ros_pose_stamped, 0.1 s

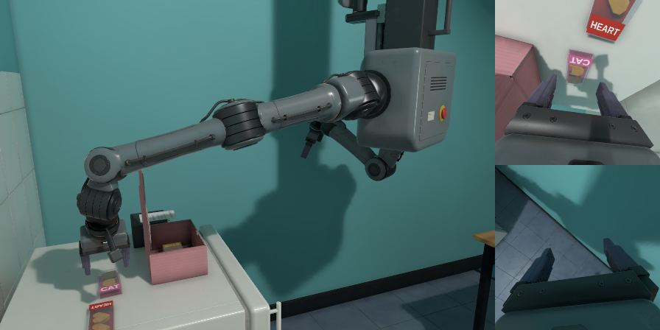R 579 -330 1019, 46 -7 -89, 39 -88 28, 94. L 384 780 929, 42 -17 -89, 38 93 0, 76. Camera -428 1124 1355, 68 -70 -22, -72 -69 -2
right_pose: {position: {x: 0.5786, y: -0.3301, z: 1.0186}, orientation: {x: 0.944, y: 0.230, z: 0.219, w: 0.093}}
right_gripper: {position: 0.0940}
left_pose: {position: {x: 0.3839, y: 0.7800, z: 0.9293}, orientation: {x: 0.186, y: 0.955, z: -0.044, w: 0.226}}
left_gripper: {position: 0.0762}

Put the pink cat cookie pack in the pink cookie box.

right_pose: {position: {x: 0.5788, y: -0.3308, z: 1.0188}, orientation: {x: 0.944, y: 0.230, z: 0.219, w: 0.093}}
left_pose: {position: {x: 0.3999, y: 0.7713, z: 0.8983}, orientation: {x: 0.186, y: 0.955, z: -0.045, w: 0.227}}
